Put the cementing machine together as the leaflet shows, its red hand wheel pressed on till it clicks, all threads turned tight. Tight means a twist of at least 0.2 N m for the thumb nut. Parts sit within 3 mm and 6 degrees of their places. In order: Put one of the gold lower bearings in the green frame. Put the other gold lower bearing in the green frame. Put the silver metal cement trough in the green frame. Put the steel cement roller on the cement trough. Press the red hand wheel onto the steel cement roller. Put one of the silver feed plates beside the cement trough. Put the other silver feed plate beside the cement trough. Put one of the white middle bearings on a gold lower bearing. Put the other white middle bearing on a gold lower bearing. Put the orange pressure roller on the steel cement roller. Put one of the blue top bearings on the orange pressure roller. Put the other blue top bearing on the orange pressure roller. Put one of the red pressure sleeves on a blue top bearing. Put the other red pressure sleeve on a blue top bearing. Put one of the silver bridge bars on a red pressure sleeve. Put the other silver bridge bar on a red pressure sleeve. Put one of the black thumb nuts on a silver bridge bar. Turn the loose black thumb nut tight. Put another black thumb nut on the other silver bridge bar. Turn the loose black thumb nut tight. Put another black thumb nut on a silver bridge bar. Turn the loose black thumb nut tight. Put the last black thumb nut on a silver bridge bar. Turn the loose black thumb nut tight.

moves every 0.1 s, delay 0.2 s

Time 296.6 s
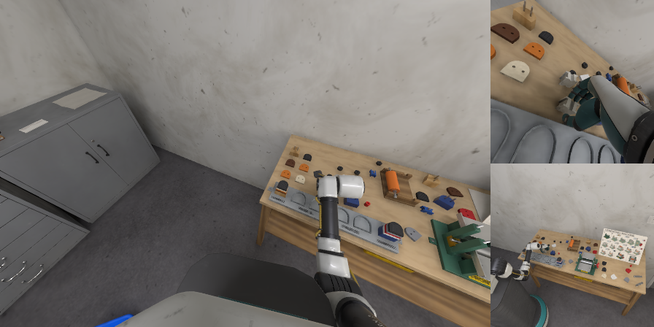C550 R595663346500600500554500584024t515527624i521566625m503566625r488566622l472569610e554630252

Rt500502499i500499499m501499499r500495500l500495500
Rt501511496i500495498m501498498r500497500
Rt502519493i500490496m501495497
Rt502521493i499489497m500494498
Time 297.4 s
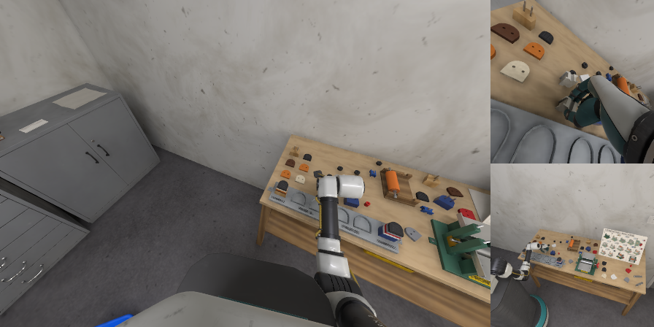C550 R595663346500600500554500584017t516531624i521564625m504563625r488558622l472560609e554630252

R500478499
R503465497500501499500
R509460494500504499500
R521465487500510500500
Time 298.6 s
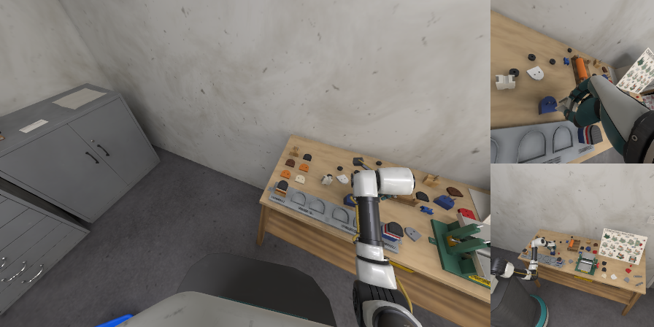C550 R624640329500600500586500552017t516531624i521564625m504563625r488558622l472559609e579624246

R545484473500520499500
R544484473500520500500
R544484473500520500500
R544484473500520499500
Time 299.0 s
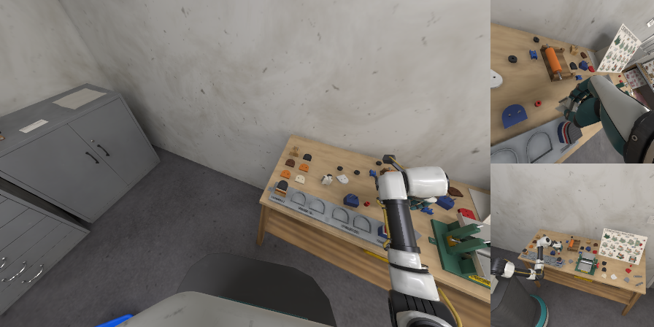C550 R641635318500600500596500527017t516531624i521564625m504563625r488558622l472559609e593617241

R544484473499521499500
R544484473500520500500
R544484473500520500500
R545484473500520499500
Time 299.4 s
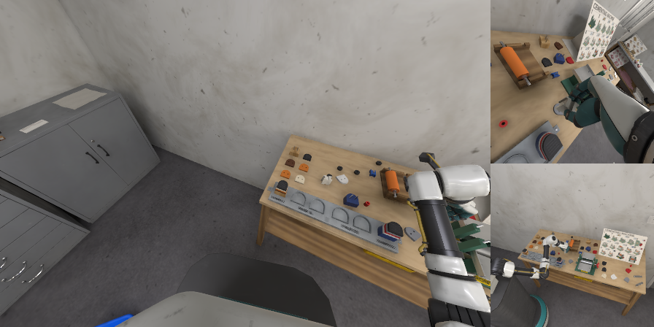C550 R659630308500600500600500499017t516531624i521564625m504563625r488558622l472559609e604608237

R544484473500521499500
R544485473500520500500
R543486473500520500500
R536492478499517500500
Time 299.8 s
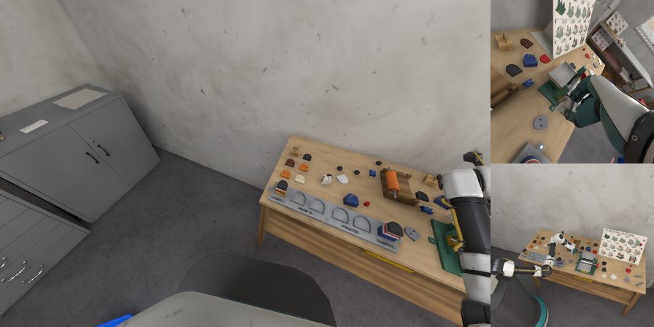C550 R676624298500600500596500473017t516531624i521564625m504563625r488558622l472559609e610599238

R526500483499513499500
R514508491500507499500
R504512496
R499509499500500499500
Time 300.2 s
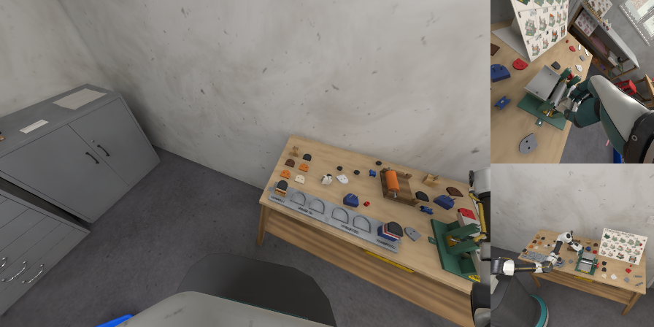C550 R688624291500600500590500456017t516531624i521564625m504563625r488558622l472559609e612595243

hold
hold
hold
hold
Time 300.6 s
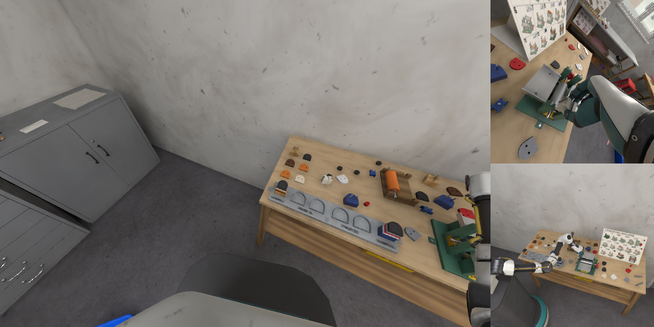C550 R688627291501600500590500455017t516531624i521564625m504563625r488558622l472559609e611596243

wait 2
R498499500500499499500
R498500501500497499500
R499502501501496499500
R499503500501497499500
R499504499
R499504499
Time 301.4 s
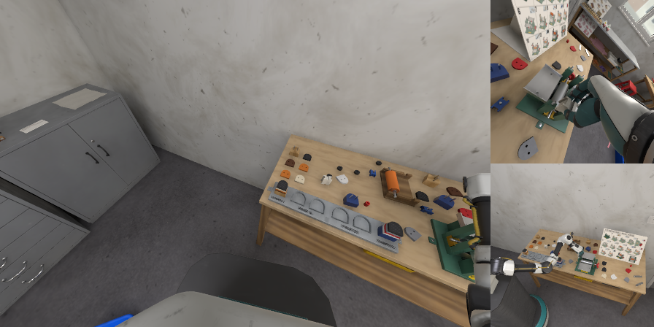C550 R688628291502600500591499459017t516531624i521564625m504563625r488558622l472559609e611597241

R499503500
R498503500
R498503500
R498504499
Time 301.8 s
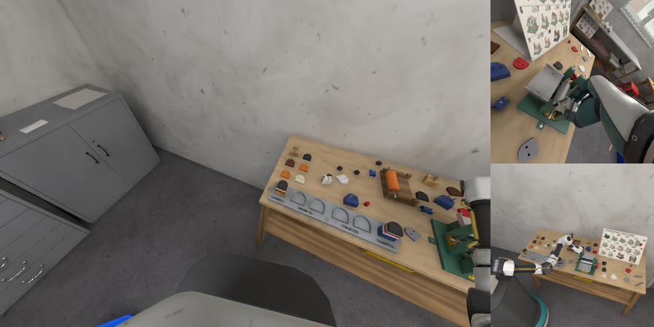C550 R688630291502600501591499459017t516531624i521564625m504563625r488558622l472559609e610598241

R499503499
hold
Rt500519493m500493498
hold
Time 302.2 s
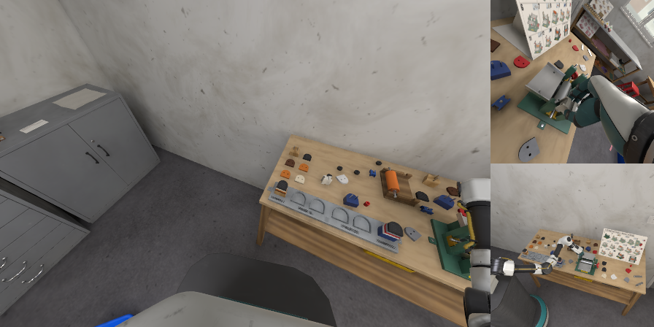C550 R688633291502600501591499459017t516531624i521564625m504563625r488558622l472559609e610598241

hold
R498505499
R498513499
R498524499
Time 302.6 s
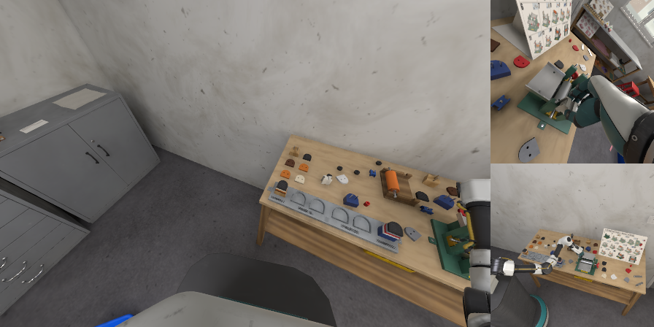C550 R688633291502600501591498459017t515532624i521564625m504564626r488558622l472559609e610598241

R499529500
R498530500
R498525500t502519494r500495498
R498518500
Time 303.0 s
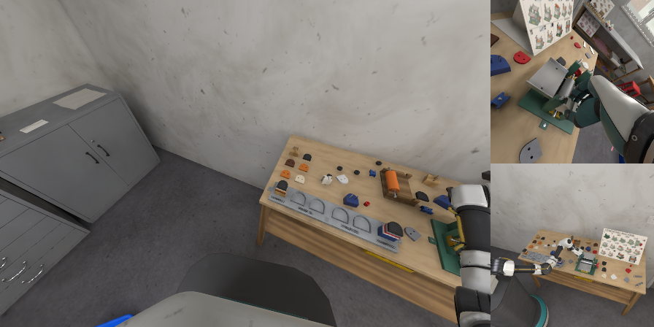C550 R688642291502600501591499459017t515531624i521563625m504563626r488559622l472559609e607602242

R498511499
R498505500
Rt501520493r501498500
hold
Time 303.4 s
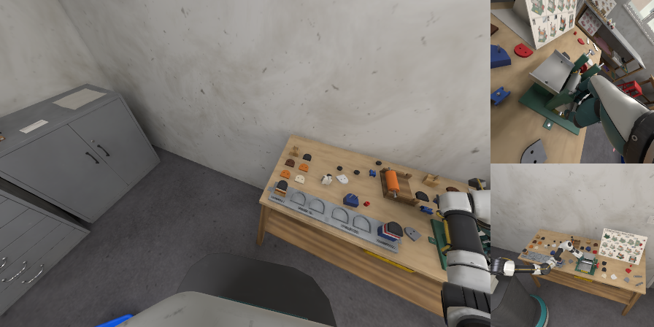C550 R688649291502600501591498459017t515531624i521563625m504563625r487557621l472559609e606603244

hold
hold
hold
R499498500500500500500
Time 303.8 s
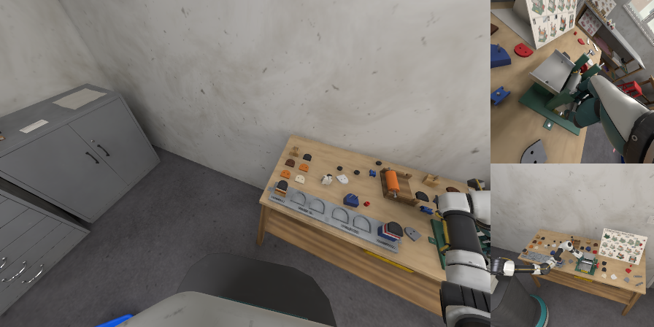C550 R689649291502600500591498459017t515531624i521563625m504563625r488557621l472559609e606603244

hold
hold
hold
R499498499500500500500
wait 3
Rt501519493
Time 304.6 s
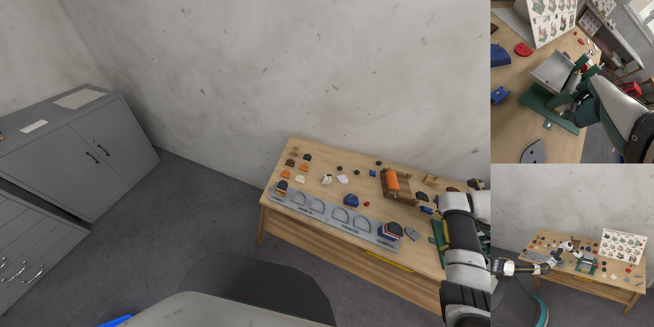C550 R689649291502600500591498460017t515531624i521563625m504563625r488557622l472559609e606603244

Rt500509498i500494499m500497499r500499500
Rt500499500i500501500m500501500r500501500
Rt500498500i500503500m500503500r500503500l500503500
Rt500496500i500505500m500505500r500505500l500505500
Rt500495500i500506500m500506500r500509500l499512500
Ri500503500r500510500l500509500
Rt500498500r500511501l501507500
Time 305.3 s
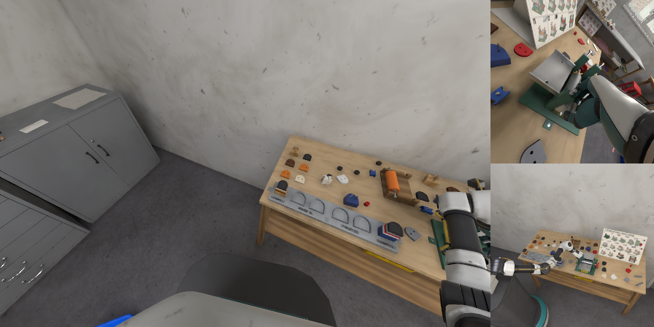C550 R689649291502600500591498460025t515527624i521567625m503566626r488559621l472563609e606603244

Rr499513501
R498494500r499505501
R497486500501500500500m501499500r499500500
R497475500r500497500
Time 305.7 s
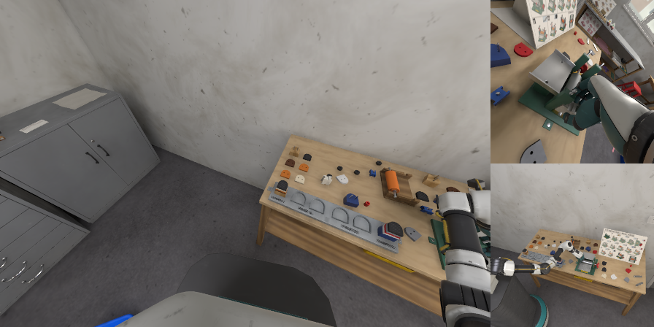C550 R689649291502600500591498460031t515524624i521569625m503570626r488572621l473572610e606603244

R497465499
R497455500
R496447501r500499500
R489454507500496500500
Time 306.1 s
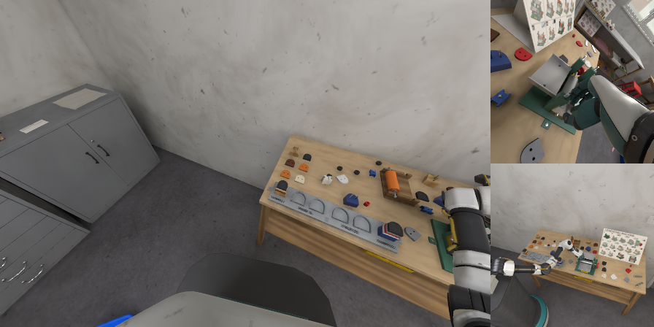C550 R688640291502600501591498459030t515524624i521569625m504569626r487570621l473572610e609600241

R480472514500489500500
R471493521500483500500
R467503525500480500500
R464507527500479501500
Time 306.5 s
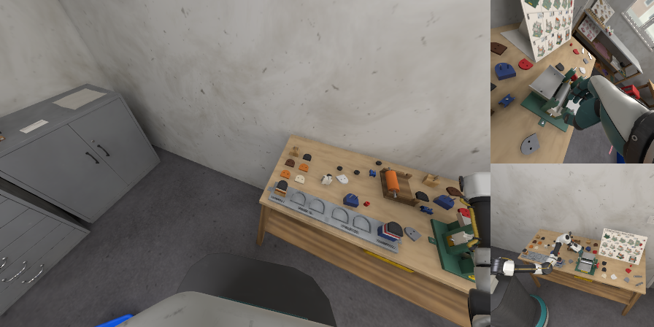C550 R683626295502600501595498468030t515524624i521569625m504569626r487570621l473572610e611598239

R464508528500479501500
R464508528500480500500
R464508528500480500500
R464508527500480500500
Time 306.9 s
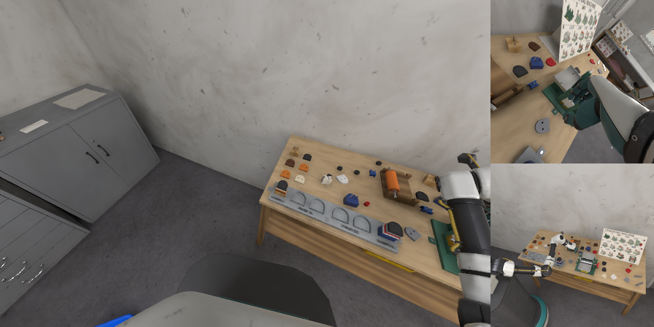C550 R670629306502600501600498495030t515524624i521569625m504569626r487570621l473572610e606604238

R465508527500480500500
R465508527500480500500
R465507528500480501500
R464507528500480501500
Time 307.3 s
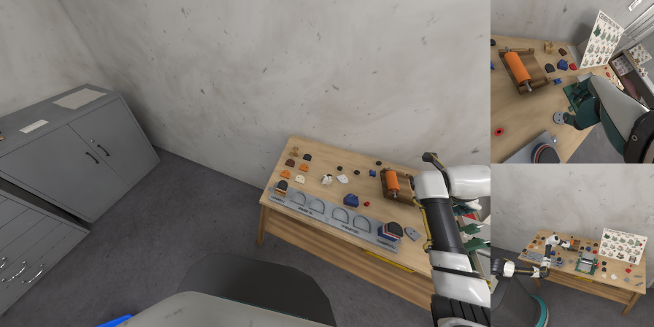C550 R657633316502600501598498521030t515524624i521569625m504569626r487570621l473572610e600611241

R464507528500479500500
R464508527500479500500
R464507527500480500500
R464507527500480500500
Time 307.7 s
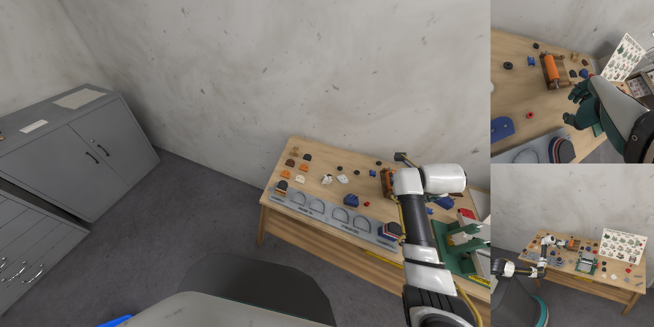C550 R644636327501600501588499547030t515524624i521569625m504569626r487570621l473572610e591616246

R464508527500480500500
R465508527500479500500
R465508528500480500500
R465507527500480500500
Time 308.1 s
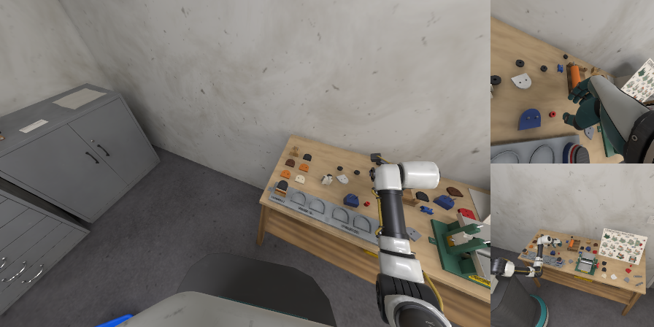C550 R630640338501600500573499569030t515524624i521569625m504569626r487570621l473572610e583620252

R464508527500480501500
R464507527500479501500
R464508527500480500500
R465507526500480500500
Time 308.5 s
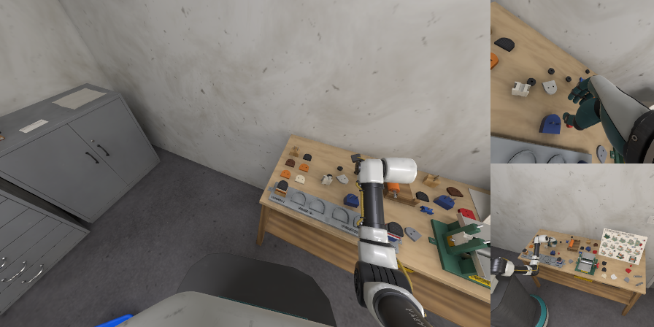C550 R617643349500600500551500586030t515524624i521569625m504569626r487570621l473572610e575621259

R467507525500482500500
R473505521500484500500
R478504516501488500500
R487501509501493500500
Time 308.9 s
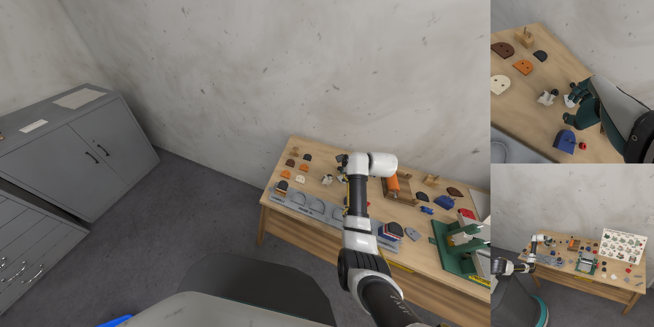C550 R605647359500600499528500596030t515524624i521569625m504569626r487570621l473572610e568620266

R492500504
R498498500500499500500
R499498499
hold
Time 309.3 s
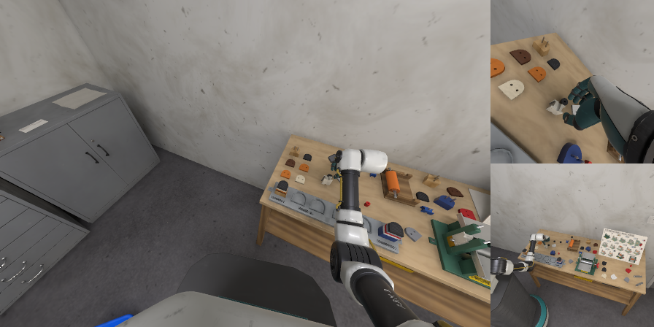C550 R600648363500600500519500598030t515524624i521569625m504569626r487570621l473572610e566619268

hold
R498501500t500499500i500502500m500502500r500502500l500502500
R497513502500502500500t500495500i500505500m500505500r500505500l500505500
R496525504500504500500
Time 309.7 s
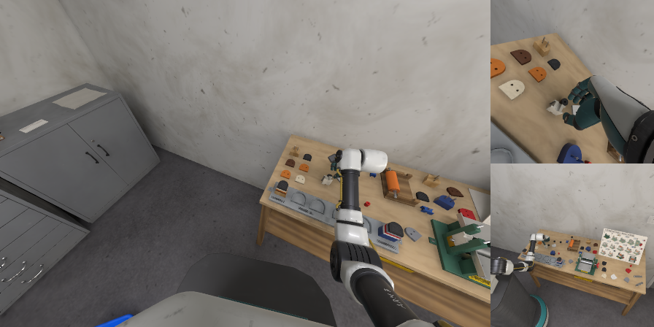C550 R600648363500600500519500598030t515524624i521569625m504569626r487570621l473572610e566619268

R496530504500504500500
R497526502
R499520500
R499514499
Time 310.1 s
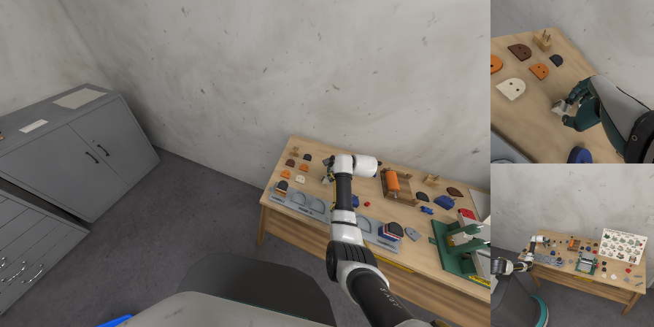C550 R599658364500600500523500597040t515519624i521574625m504574626r487575621l473576610e563620268

R499507499
hold
hold
hold
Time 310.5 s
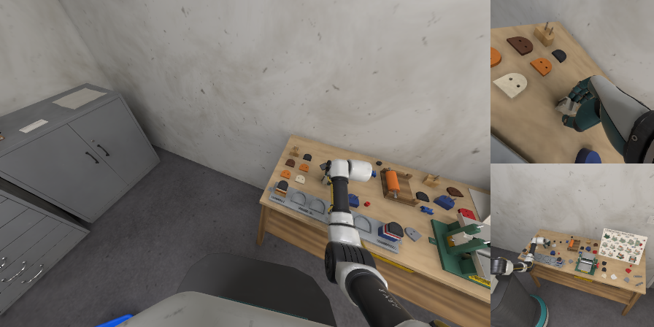C550 R599663364500600500523500597040t515519624i521574625m504574626r487575621l473576610e563620268

hold
Rt500512500i500488500m500487500r500488500l500490500
hold
Rt500512500i500487500m500487499r500488500l500490500
Rt500509500i500494500l500494499
Rt500503499i500498499m500498499r500494500l500492500
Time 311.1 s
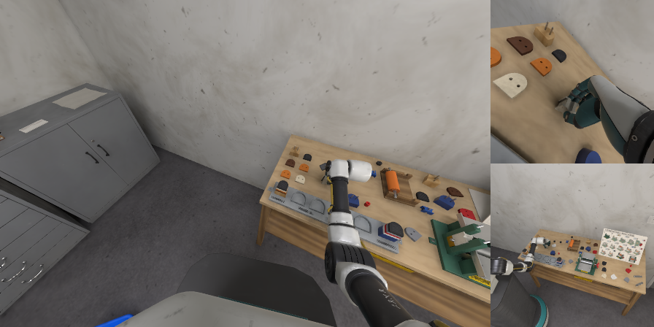C550 R599663364500600500523500597020t515528625i521563626m504563626r487563622l472567610e563621268

Rt501512496i500494497m500497498
Rt502520492i500489496m500494497l500496500
Rt502522492m500493497
Ri499487496m500492497r500498500l500499500
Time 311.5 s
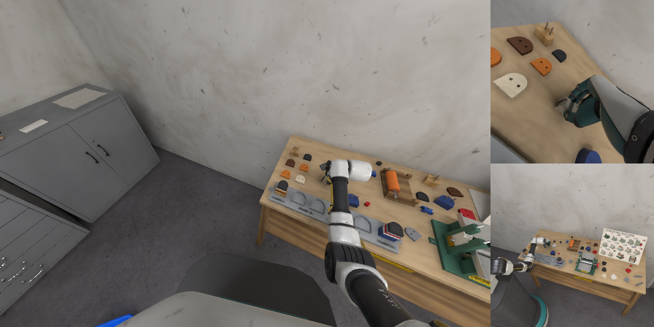C550 R599663364500600500523500597018t515530624i521563625m504563626r487557622l472559610e563620268

Rm500491497l500499500
hold
hold
R499488499
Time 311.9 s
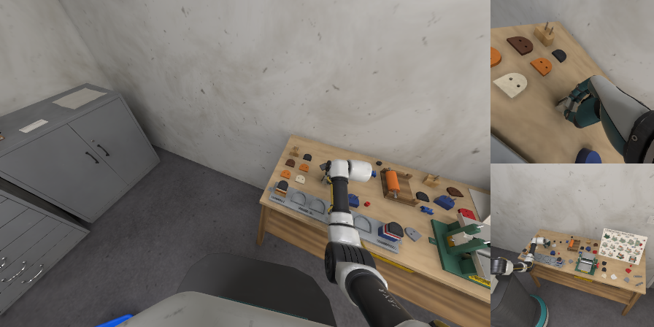C550 R599663364500600500523500597017t515531624i521563626m504563626r487556622l472558609e563621268

R499476499
R501463496500499500500
R504458491500496500500
R511459482500490500500
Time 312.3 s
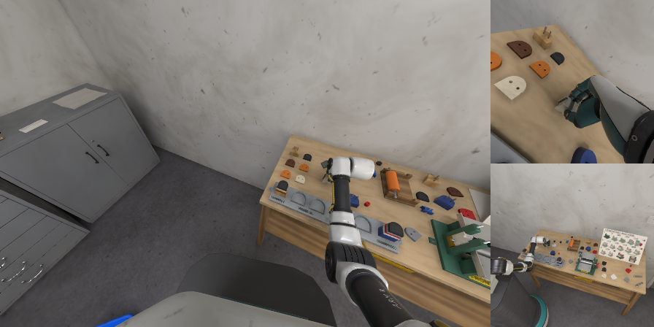C550 R599656364500600500523500597017t515531624i521563626m504562626r487556622l472558609e564620268

R517464474500484500500
R520469468500480500500
R521470466500479501500
R521471465500478501500
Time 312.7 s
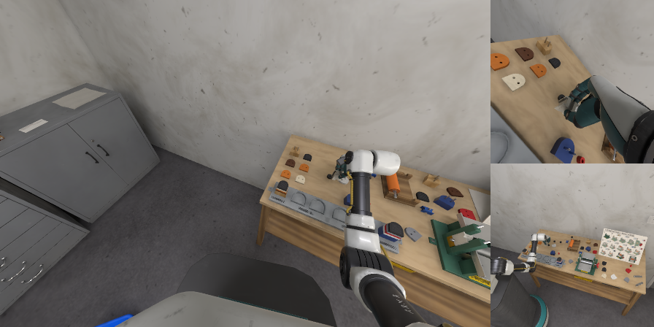C550 R605642355501600500505500600017t515531624i521563626m504562626r487556622l472558609e575619262

R522471465500478500500
R522471465500478500500
R522471465499479501500
R522471464499479501500
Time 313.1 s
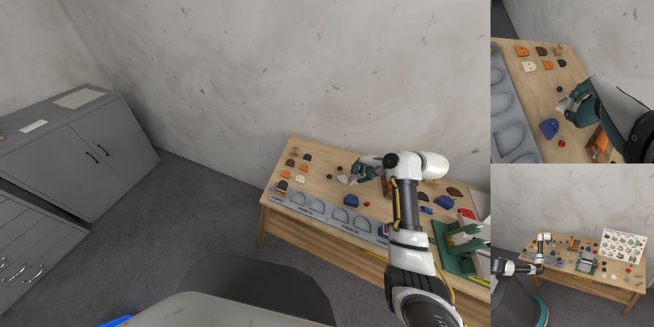C550 R614632343501600501477499597017t515531624i521563626m504562626r487556622l472558609e595612250

R522471464500479501500t500520493i500486495
R522470465500479500500
R520471467500480500500
R513481478500486501500
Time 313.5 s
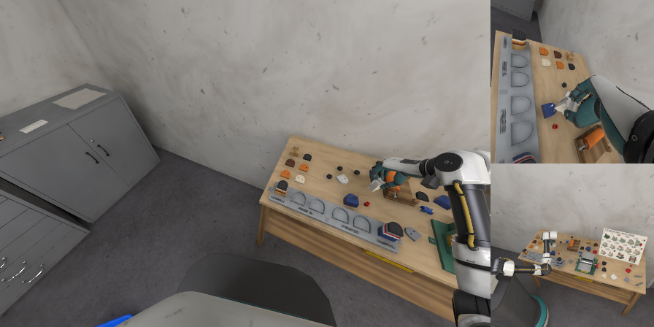C550 R622621329501600500451500587017t515531624i521563625m504563626r487556622l472558609e612597238

R506491490
hold
R499498500
hold
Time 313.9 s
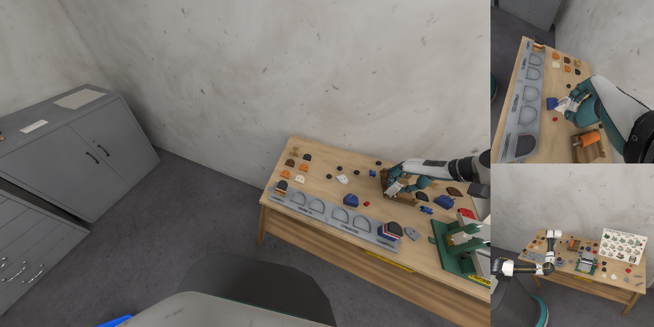C550 R625617324500600501440499580017t515531624i521563625m504563626r487556622l472558609e616590234

B499499500
B498495501
B496490503
B494485505
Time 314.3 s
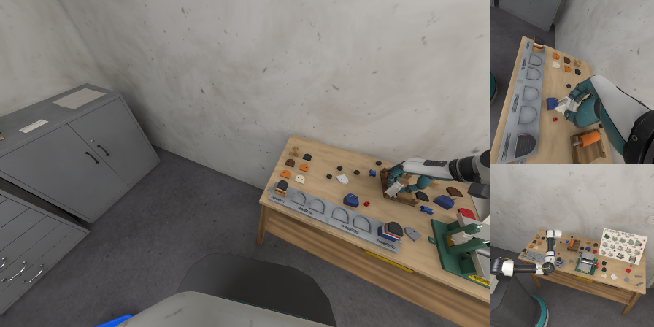C550 R626617324500600500441500580017t515531624i521563625m504563626r487556622l472558609e617590233

B491480506
B489475507
B487470509
B486467510
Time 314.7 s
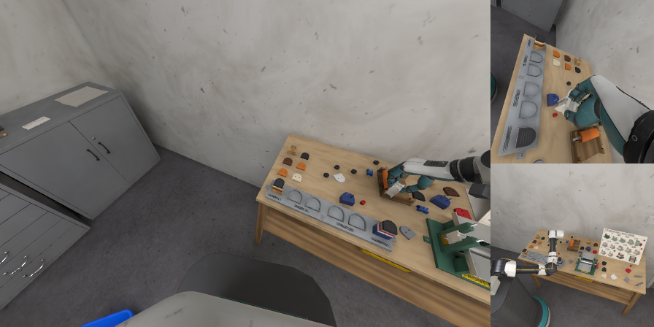C550 R626617323500600500441500581017t515531624i521563625m504563626r487556622l472558609e617590233

B485465511
B484462511
Rt502520494m501490496 B483460512
B483460512
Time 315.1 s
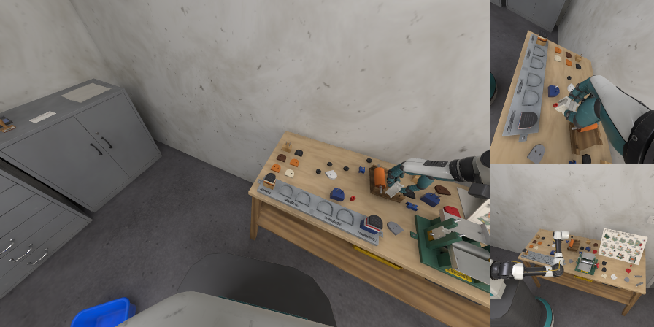C550 R626617324500600500441500581017t515531624i521563625m504563626r487556622l472558609e617590234

B483460512
B484460512
B484461512
B485464511
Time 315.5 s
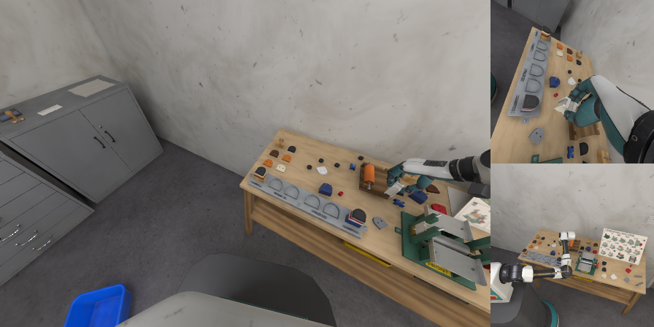C550 R626617324500600500441499580017t515530624i522562625m504562626r487556622l472558609e616590234

B485466510
B487469509
B489474508
Rt503521492m500491496 B491478506
